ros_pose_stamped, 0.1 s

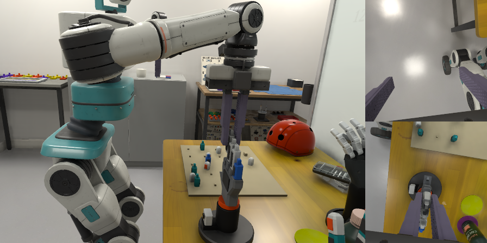R 415 -421 224, 0 0 -100, 100 3 0, 17. L 220 380 275, 0 0 -100, 0 -100 0, 128. Base. Camera 265 -973 432, 7 95 -29, 100 -5 5
right_pose: {position: {x: 0.4152, y: -0.4212, z: 0.2236}, orientation: {x: 0.695, y: 0.719, z: 0.000, w: 0.000}}
right_gripper: {position: 0.0167}
left_pose: {position: {x: 0.2199, y: 0.3805, z: 0.2747}, orientation: {x: 1.000, y: 0.000, z: 0.000, w: 0.000}}
left_gripper: {position: 0.1280}
base: {forward: 0.0000, left: 0.0000, turn_left: 0.000}

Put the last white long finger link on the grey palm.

right_pose: {position: {x: 0.4152, y: -0.4212, z: 0.2216}, orientation: {x: 0.695, y: 0.719, z: 0.000, w: 0.000}}
right_gripper: {position: 0.0000}
left_pose: {position: {x: 0.2199, y: 0.3805, z: 0.2746}, orientation: {x: 1.000, y: 0.000, z: 0.000, w: 0.000}}
base: {forward: -0.0002, left: 0.0000, turn_left: 0.000}
